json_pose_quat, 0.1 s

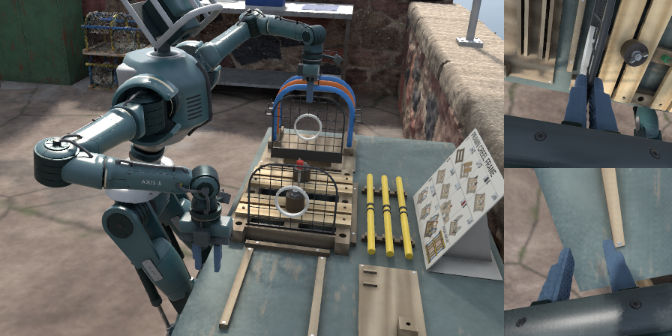R 264 -463 121, 2 0 -100, 100 -4 2, 34. L 435 283 293, 0 0 -100, -2 -100 0, 5. Base. Camera 512 -1406 826, -14 89 -43, 99 17 2
{"right": {"position": [0.264, -0.463, 0.121], "rotation": [0.006, 0.721, 0.693, 0.005], "gripper": 0.034}, "left": {"position": [0.435, 0.283, 0.293], "rotation": [0.001, 1.000, -0.012, 0.001], "gripper": 0.005}, "base": [0.000, 0.000, 0.000]}

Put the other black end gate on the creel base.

{"right": {"position": [0.264, -0.462, 0.121]}, "left": {"position": [0.434, 0.266, 0.283], "rotation": [0.003, 1.000, -0.012, 0.002], "gripper": 0.000}}
